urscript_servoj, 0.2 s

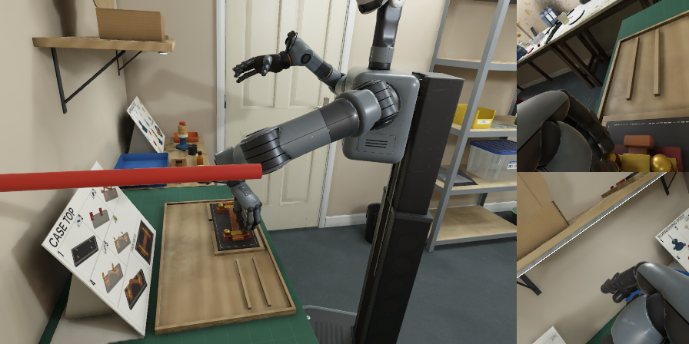R joints 9 81 21 136 -103 52 -75, 461 -118 1329, 35 85 -40, 91 -40 -5, 96, tips 17 -13 122, 29 106 123, 6 107 125, -18 107 121. L joints 60 47 -83 106 92 -100 -137, 402 160 878, 0 1 -100, 87 -49 -1, 9, tips 17 -33 124, 25 -59 124, 6 -59 125, -13 -41 62. Torso joints 752. Base. Camera 218 1036 1440, 15 -91 -38, -98 -19 5
servoj([0.1536, 1.4109, 0.3636, 2.3799, -1.8003, 0.9144, -1.3040]) # right
rq_move(0) # right
set_thumb([0.017, -0.013, 0.122]) # right
set_index([0.029, 0.106, 0.123]) # right
set_middle([0.006, 0.107, 0.125]) # right
set_ring([-0.018, 0.107, 0.121]) # right
servoj([1.0387, 0.8117, -1.4553, 1.8421, 1.6084, -1.7442, -2.3923]) # left
rq_move(230) # left
set_thumb([0.017, -0.033, 0.124]) # left
set_index([0.025, -0.059, 0.124]) # left
set_middle([0.006, -0.059, 0.125]) # left
set_ring([-0.013, -0.041, 0.062]) # left
set_torso([0.752])
set_base([0.000, 0.000, 0.0000])

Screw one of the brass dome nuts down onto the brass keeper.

servoj([0.1542, 1.4116, 0.3611, 2.3818, -1.8035, 0.9133, -1.3009]) # right
servoj([0.9744, 0.8699, -1.3602, 1.7984, 1.7314, -1.6412, -2.1524]) # left
rq_move(223) # left
set_thumb([0.017, -0.031, 0.124]) # left
set_index([0.024, -0.060, 0.124]) # left
set_middle([0.006, -0.061, 0.125]) # left
set_base([0.000, 0.000, -0.0004])
